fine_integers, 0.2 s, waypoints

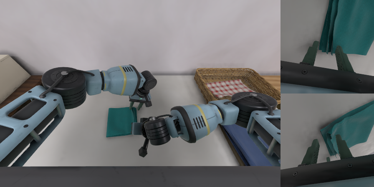R 389 13 35, 38 34 -86, -9 94 33, 40. L 512 33 30, -14 32 -94, -10 94 34, 40. Base. Head 0 50. Camera 192 0 544, 64 0 -77, 0 -100 0
38852,1324,3459,-339,26914,4859,3977,51170,3256,3038,1844,-29664,-5093,4045,0,0,0,-15,8716

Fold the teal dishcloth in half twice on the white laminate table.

39049,-722,3380,-486,27039,4154,3977,51367,1206,2954,1801,-29744,-4441,4045,2,4,1,-15,8721
